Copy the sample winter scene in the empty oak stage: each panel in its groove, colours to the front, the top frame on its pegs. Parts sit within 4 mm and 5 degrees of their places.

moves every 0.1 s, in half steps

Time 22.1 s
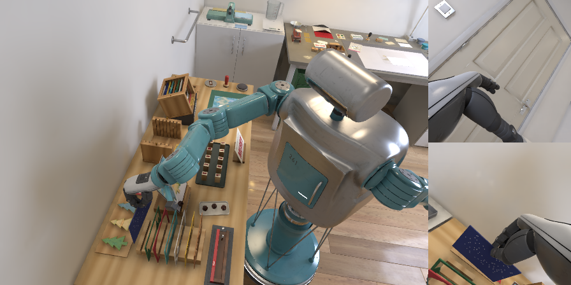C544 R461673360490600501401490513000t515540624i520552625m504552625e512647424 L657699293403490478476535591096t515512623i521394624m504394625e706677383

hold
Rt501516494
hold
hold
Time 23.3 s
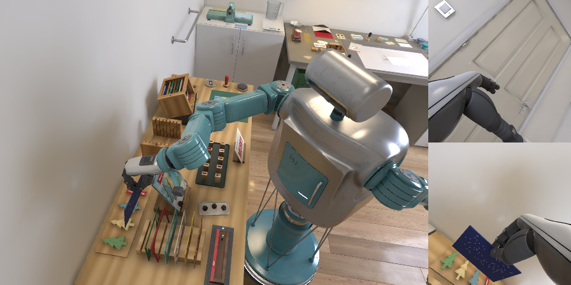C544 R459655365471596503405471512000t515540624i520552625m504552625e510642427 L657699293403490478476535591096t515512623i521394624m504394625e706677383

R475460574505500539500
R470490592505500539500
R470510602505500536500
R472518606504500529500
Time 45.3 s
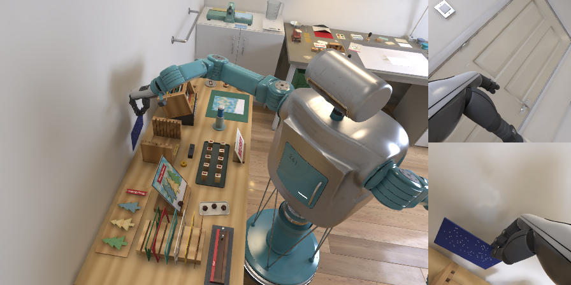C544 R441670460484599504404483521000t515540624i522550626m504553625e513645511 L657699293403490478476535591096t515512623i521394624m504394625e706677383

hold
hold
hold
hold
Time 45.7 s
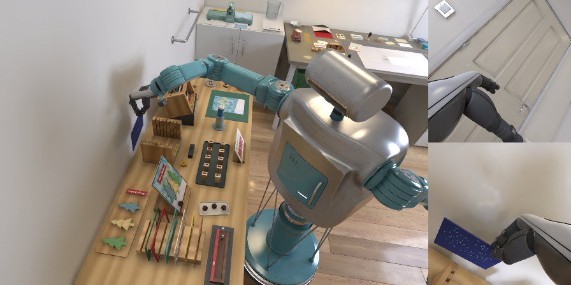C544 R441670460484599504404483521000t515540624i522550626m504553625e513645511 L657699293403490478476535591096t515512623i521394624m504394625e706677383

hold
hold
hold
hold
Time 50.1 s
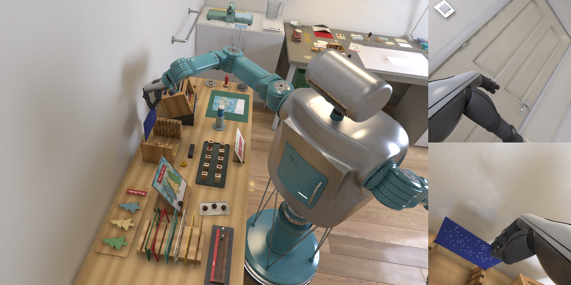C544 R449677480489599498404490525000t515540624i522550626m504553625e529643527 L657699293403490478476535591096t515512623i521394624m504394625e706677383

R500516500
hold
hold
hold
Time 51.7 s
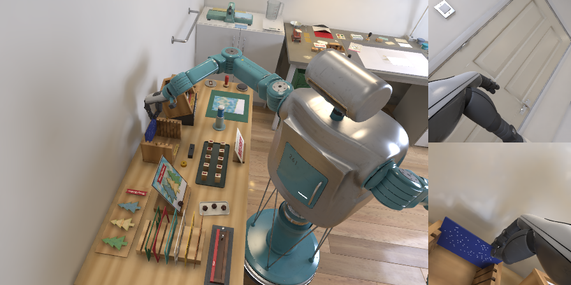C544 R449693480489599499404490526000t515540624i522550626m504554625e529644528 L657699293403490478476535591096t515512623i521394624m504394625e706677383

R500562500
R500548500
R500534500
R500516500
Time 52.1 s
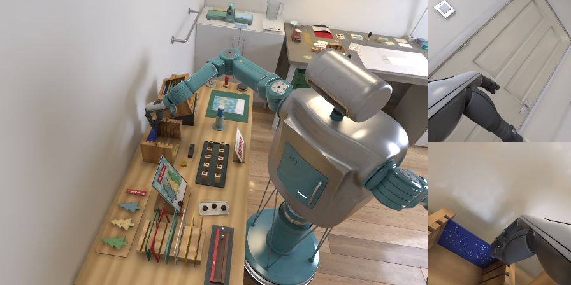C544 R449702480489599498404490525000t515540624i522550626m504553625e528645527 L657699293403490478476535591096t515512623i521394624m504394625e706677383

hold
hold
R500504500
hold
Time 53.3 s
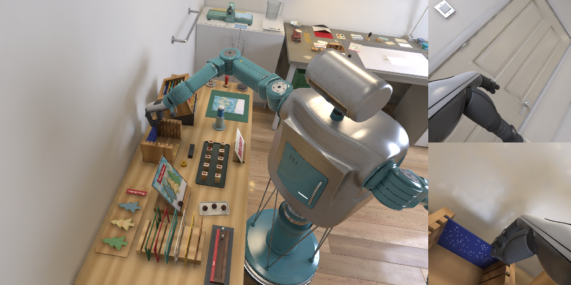C544 R449702480489599498404490525000t515540624i522550626m505553625e528645527 L657699293403490478476535591096t515512623i521394624m504394625e706677383

hold
hold
hold
hold
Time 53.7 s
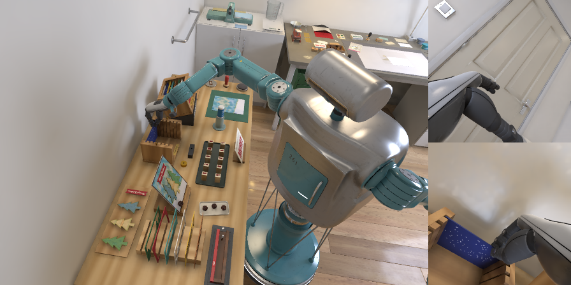C544 R449702480489599498404490525000t515540624i522550626m505553625e528645527 L657699293403490478476535591096t515512623i521394624m504394625e706677383

hold
hold
hold
hold
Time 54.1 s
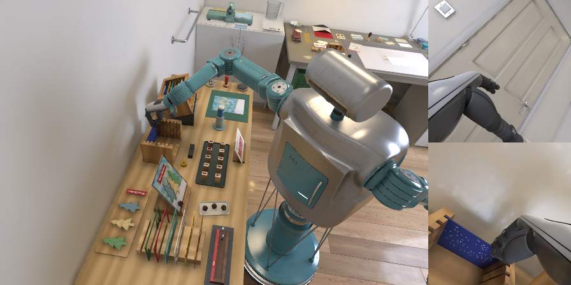C544 R449702480489599498404490525000t515540624i522550626m505553625e528645527 L657699293403490478476535591096t515512623i521394624m504394625e706677383

hold
hold
hold
hold
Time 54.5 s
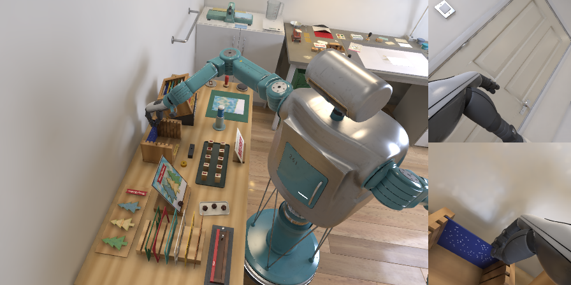C544 R449702480489599498404490525000t515540624i522550626m505553625e528645527 L657699293403490478476535591096t515512623i521394624m504394625e706677383

R500502500t503512496i498492497m500496498
R500500500t501502500i500499500m500499500
R500494500t500499500i500501500m500501500
R500486500t500499500i501501500m500502500
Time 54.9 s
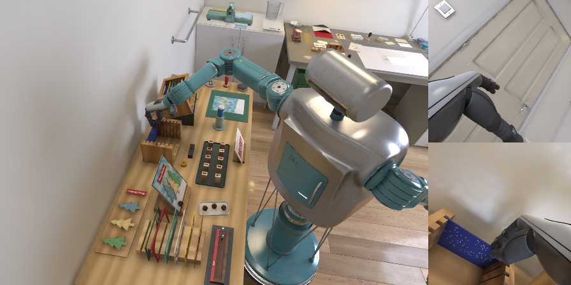C544 R449701480489599498404490525000t515538625i522552626m505555625e529645527 L657699293403490478476535591096t515512623i521394624m504394625e706677383

R500464494501500507500t500498500i500502500m500502500
R501442483504500513500i500502500m500503500
R501432456507500523500t500493499i500510499m500507500
R498436426510498532500t500493500i500511500
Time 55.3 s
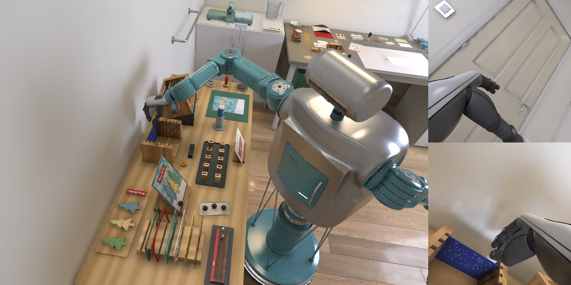C544 R449690474477597502406477525009t515534624i522557625m505560625e528645527 L657699293403490478476535591096t515512623i521394624m504394625e706677383

R497452404509498537500t500495500i499508500m499505500
R500466392509498537500e439522442
R506472387509498534500
R508470386508498533500
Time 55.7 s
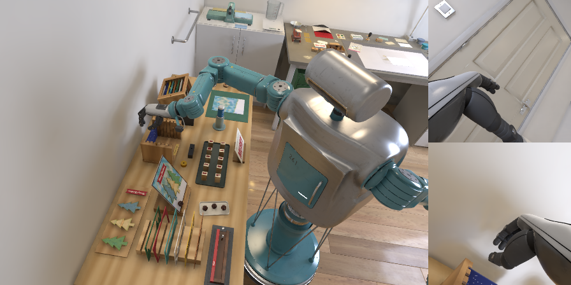C544 R448681451452588508415452521017t515531625i521563626m504563625e516649515 L657699293403490478476535591096t515512623i521394624m504394625e706677383

R512474387507498526500
R516474389506498519500
R520474391504498510500e453510400
R524474389501498504500e460500396
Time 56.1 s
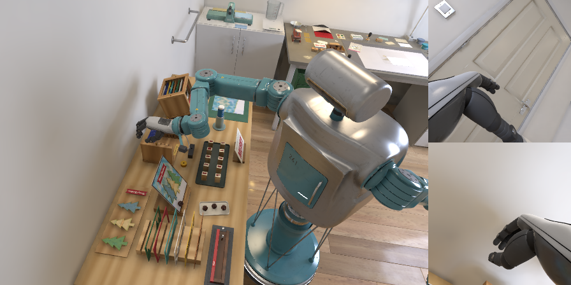C544 R450676431442581510421442518017t515531625i521563626m504563625e504654495 L657699293403490478476535591096t515512623i521394624m504394625e706677383

R528478391501498501500
R535484393500496500500
R541490393500496500500
R547496393500496500500e490466393
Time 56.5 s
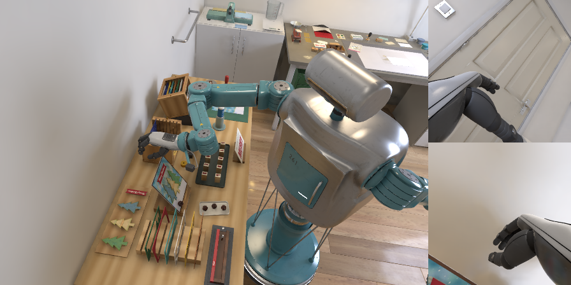C544 R459672405442581509421441516017t515531625i521563626m504563625e499655472 L657699293403490478476535591096t515512623i521394624m504394625e706677383

R551500395e497414392
R555500402501498499500e509404393
R560506408500498492500e520436399
R561516410498496480500e523472412
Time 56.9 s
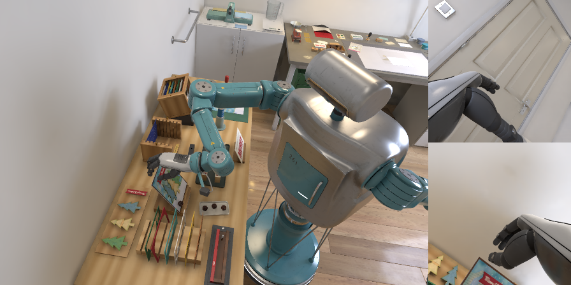C544 R471673384444583508419444514017t515531625i521563626m504563625e501639450 L657699293403490478476535591096t515512623i521394624m504394625e706677383

R561526413496496471500e527480419
R565538417496496466500e531480424
R568544423496496463500e531496432
R566546427495496461500e527518443
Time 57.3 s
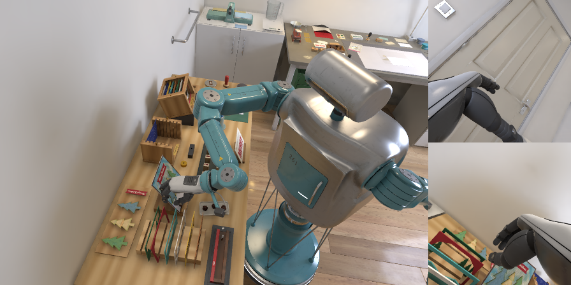C544 R485682367466594505407466514017t515531625i521563626m504563625e507636433 L657699293403490478476535591096t515512623i521394624m504394625e706677383

R566554433495496461500e525532450
R560560441495496464500
R542560460497498473500
R521554478498498483500
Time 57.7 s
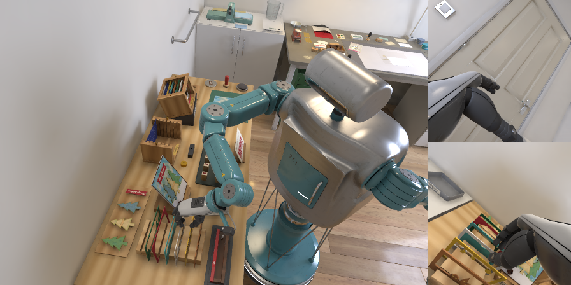C544 R497694356488599502402488513017t515531625i521563626m504563625e512644424 L657699293403490478476535591096t515512623i521394624m504394625e706677383

R509534492498498491500
hold
hold
R499500501
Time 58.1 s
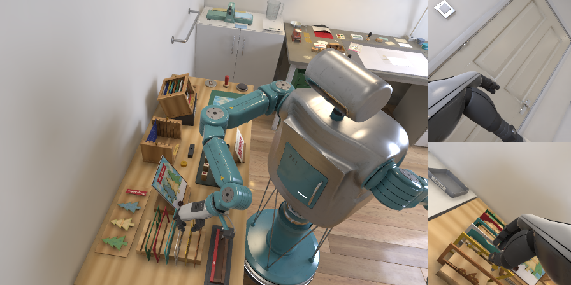C544 R498697356491600501401491512017t515531625i521563626m504563625e512646424 L657699293403490478476535591096t515512623i521394624m504394625e706677383

hold
hold
hold
hold
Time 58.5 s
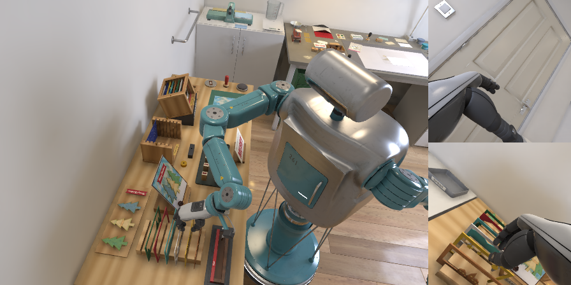C544 R497697356491600501401491512017t515531625i521563626m504563625e512646424 L657699293403490478476535591096t515512623i521394624m504394625e706677383

hold
hold
hold
hold
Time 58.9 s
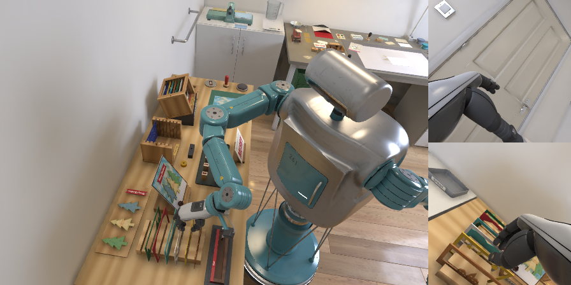C544 R497697356491600501401491512017t515531625i521563626m504563625e512646424 L657699293403490478476535591096t515512623i521394624m504394625e706677383

hold
hold
hold
hold
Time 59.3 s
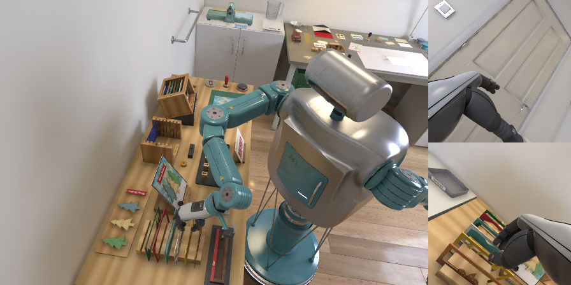C544 R497697356491600501401491512017t515531625i521563626m504563625e512646424 L657699293403490478476535591096t515512623i521394624m504394625e706677383

R506506497
R510512499
R507518499
R503520500
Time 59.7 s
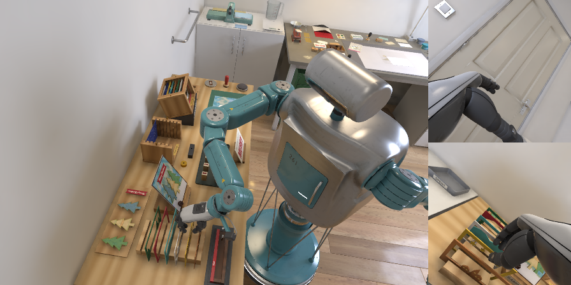C544 R499700355491600501401490512017t515531625i521563626m504563625e512648423 L657699293403490478476535591096t515512623i521394624m504394625e706677383

R500518500
R500514500
R500510500
R500504500
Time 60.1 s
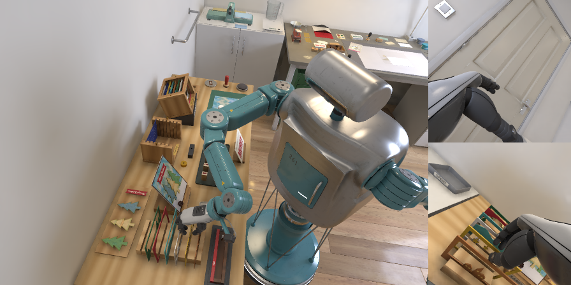C544 R499703355491600501401490512017t515531625i521563626m504563625e513650423 L657699293403490478476535591096t515512623i521394624m504394625e706677383

hold
hold
Rt500506500i500494500m500495500
hold
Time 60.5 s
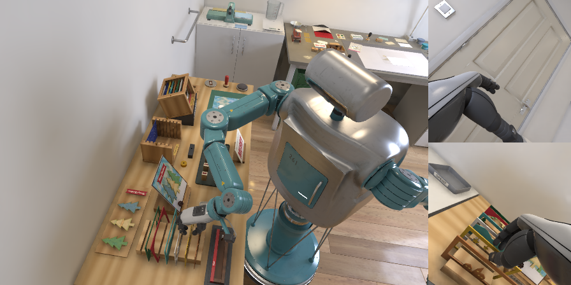C544 R499702355490600501401490512012t515533625i521560626m504561625e513650423 L657699293403490478476535591096t515512623i521394624m504394625e706677383

Rt500506500i500493500m500495500
Rt500505500i500493499m500495500
Rt500505500i500493499m500495500
Rt500505500m500495500
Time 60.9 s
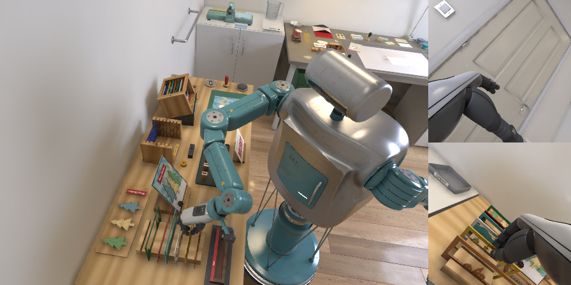C544 R499703355491600501401490512000t515539625i521553626m504555625e513650423 L657699293403490478476535591096t515512623i521394624m504394625e706677383

R500490500t500502500i500499500
R500474500t501508497i500495498m500499499
R500452500t502515494i499491496m500497498e499468499
R500436500t502520492i499488495m500496497e499458501
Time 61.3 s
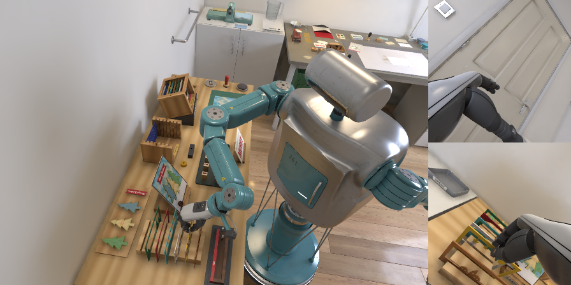C544 R499695355490600501401490512000t515541624i521552625m504554625e512646423 L657699293403490478476535591096t515512623i521394624m504394625e706677383

R500420500t502518493m500495497e501444499
R500408500t502518493i499487495m501494497e505422503
R500410500e511418501
R500428500e513432502
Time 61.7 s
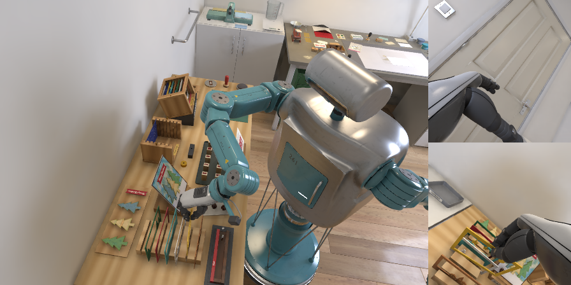C544 R499677355490600501401490512000t515541624i522551625m505554625e513632424 L657699293403490478476535591096t515512623i521394624m504394625e706677383

R500456500e508460503
R500482500
hold
hold
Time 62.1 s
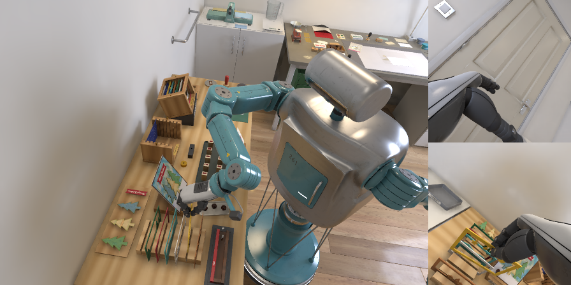C544 R499674355491600501401491512000t515541624i522551625m505554625e515627424 L657699293403490478476535591096t515512623i521394624m504394625e706677383

R493474507501500507500e504476504
R481448515502502517500e508450512
R464434532503502524500e503446527
R446434548504502531500e494454538
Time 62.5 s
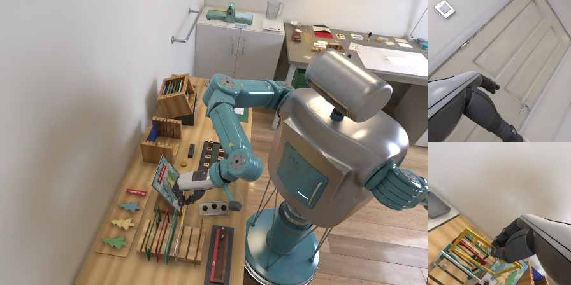C544 R493663360477597503403477513000t515541624i522551625m505554625e515619427 L657699293403490478476535591096t515512623i521394624m504394625e706677383

R435440559505504536500e488464546
R433448566504504537500e483472553
R432466571504502537500e486468559
R433484579505502536500t503518492e491464562
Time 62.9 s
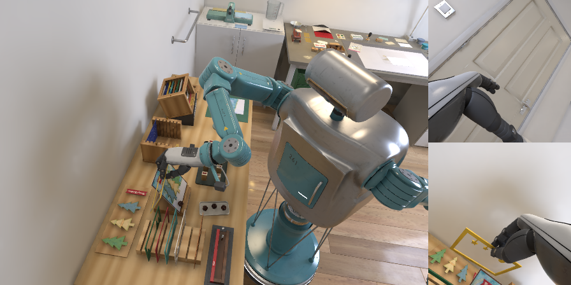C544 R478653375452588506413452513000t515541624i522551625m505554625e512612438 L657699293403490478476535591096t515512623i521394624m504394625e706677383

R433498584505504530500e485480564
R434506589503504521500e478498571
R438508593502504511500e477502582
R444510596e480506591
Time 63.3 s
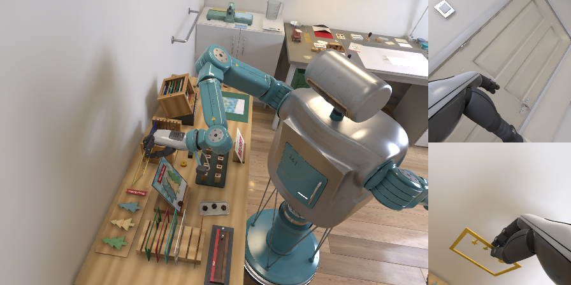C544 R464654394441580509421441514000t515541624i522551625m505554625e509610454 L657699293403490478476535591096t515512623i521394624m504394625e706677383

R449508599500502500500e483510598
R455508602500504500500e487518603
R460508606e494522605
R465508607500504497500e503524605
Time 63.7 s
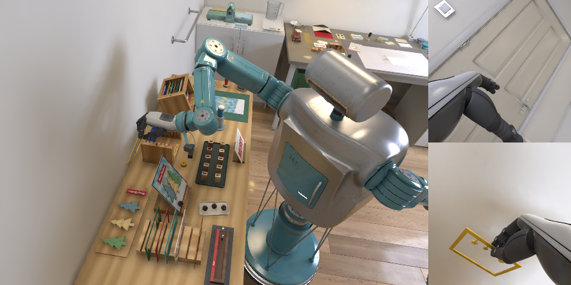C544 R455656416442581510421441515000t515541624i522551625m505554625e506613475 L657699293403490478476535591096t515512623i521394624m504394625e706677383

R470506607498504489500t504518493i497488494e514522611
R476508608495502480500e521536616
R481510611494502473500e528548615
R485514613492502467500
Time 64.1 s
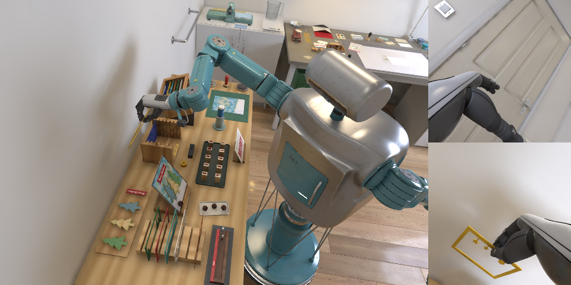C544 R451658439456589508413455519000t515541624i519552625m505553625e510620499 L657699293403490478476535591096t515512623i521394624m504394625e706677383

R490520611492502464500
R496526609492502464500
R500534605492502464500
R502540598492504467500
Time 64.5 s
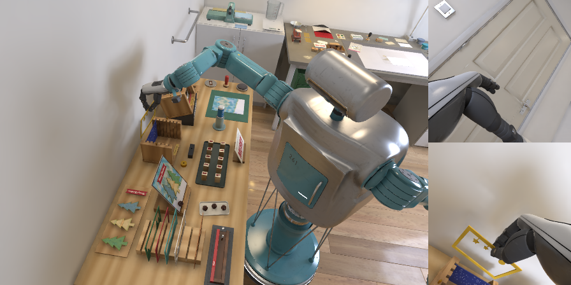C544 R451665462480598502404480522000t515541624i519552625m505553625e519632517 L657699293403490478476535591096t515512623i521394624m504394625e706677383

R502544571496502474500
R502544541498502483500
R500530518498502491500
hold
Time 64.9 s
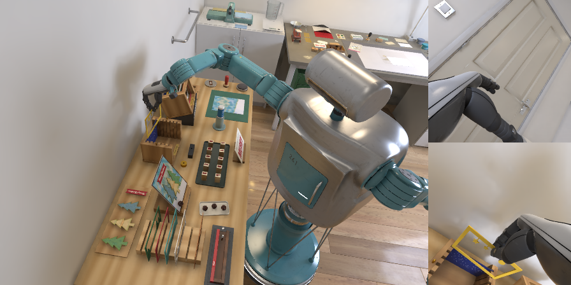C544 R452672470491600500403491524000t515541624i519552625m505553625e523638522 L657699293403490478476535591096t515512623i521394624m504394625e706677383

R500500500500500500500
hold
hold
R499500499501494501500
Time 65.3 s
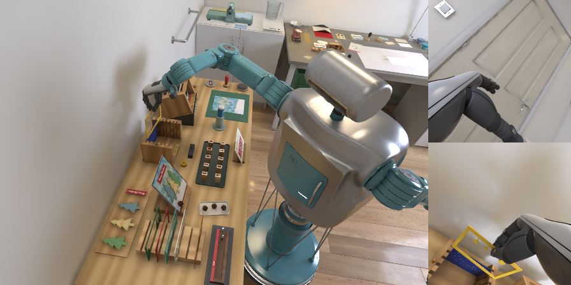C544 R452672469491600500403491523000t515541624i519552625m505553625e523638522 L657699293403490478476535591096t515512623i521394624m504394625e706677383

R499502499501488501500
R500504500501486501500
R500504500501488501500t503518493m500496498
R500502500500492500500
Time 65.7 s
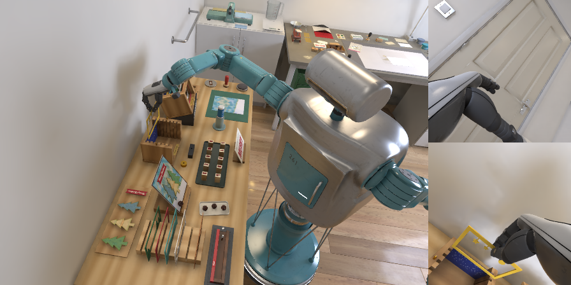C544 R452673469490599501402490514000t515541624i519552625m505553625e524640524 L657699293403490478476535591096t515512623i521394624m504394625e706677383

hold
hold
R500504500
R500508500500502500500
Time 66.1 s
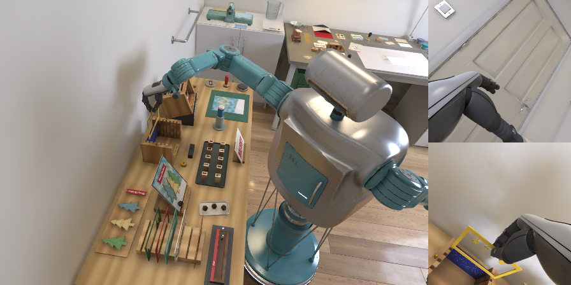C544 R452673469490600500401490514000t515541624i519552625m505553625e525640524 L657699293403490478476535591096t515512623i521394624m504394625e706677383

R501514501
R500516500
R500516500
R500514500
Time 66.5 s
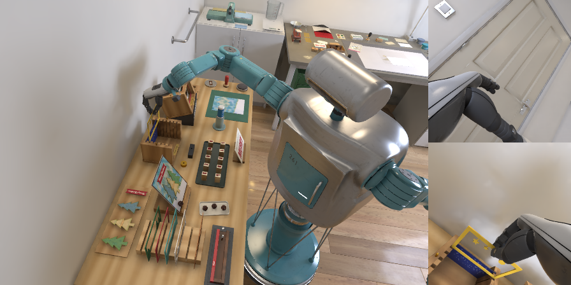C544 R452677469490600500401490514000t515541624i519552625m505553625e525641524 L657699293403490478476535591096t515512623i521394624m504394625e706677383

R500514500
R500514500
hold
hold
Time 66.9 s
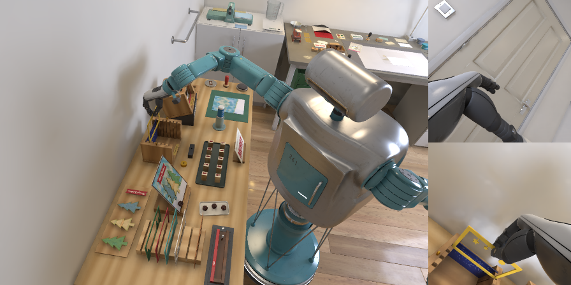C544 R452679469490600500401490514000t515541624i519552625m505553625e525641524 L657699293403490478476535591096t515512623i521394624m504394625e706677383

hold
R501522501
R501544501501502501500
R500562500
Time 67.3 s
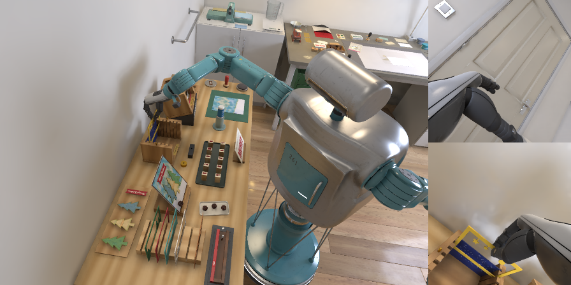C544 R452685470490599501402490515000t515541624i519552625m505553625e525642525 L657699293403490478476535591096t515512623i521394624m504394625e706677383

R500568500
R501566499
R501558499
R500544500t502518494
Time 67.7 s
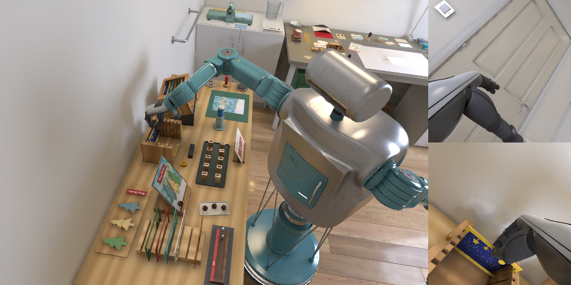C544 R452698469490599501402490515000t515541624i519552625m505553625e525644524 L657699293403490478476535591096t515512623i521394624m504394625e706677383

R500532500
R500516500
hold
hold
Rt501509497i500493498m500498499
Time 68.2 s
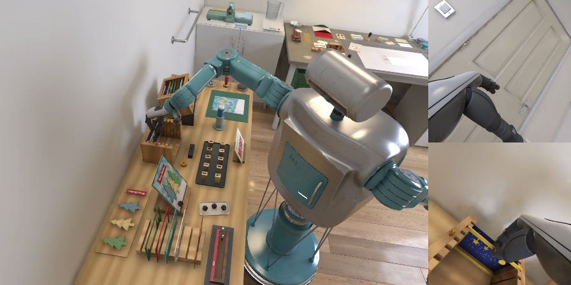C544 R452701469490599501402490515000t514541625i519552625m505553625e525644524 L657699293403490478476535591096t515512623i521394624m504394625e706677383

R500496500t500499500i500499500m500499500
R500492500i500501500m500501500
R500484500499500501500t500499500i500501500m500502500
R500466494500500506500t500499500i500502500m500503500
